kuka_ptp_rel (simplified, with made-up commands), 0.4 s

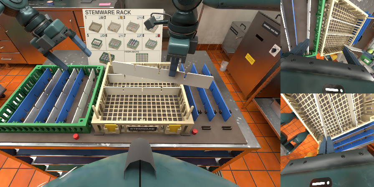R joints 112 30 -104 99 108 -86 -9, 450 -103 227, 0 -1 -100, 97 -26 0, 2. L joints 106 51 -106 82 128 -74 24, 525 230 219, 0 -50 -87, 0 -87 50, 110. Torso joints 468. Base. Head 0 48. Camera 108 0 504, 67 0 -74, 0 -100 0

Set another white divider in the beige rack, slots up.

R: PTP_REL {A1 -6.56, A2 -5.62, A3 -0.16, A4 0.73, A5 -5.09, A6 5.77, A7 -5.99}
R: GRIP(0.0)
L: PTP_REL {A1 0.03, A2 -0.04, A3 0.00, A4 0.00, A5 -0.01, A6 0.00, A7 0.05}
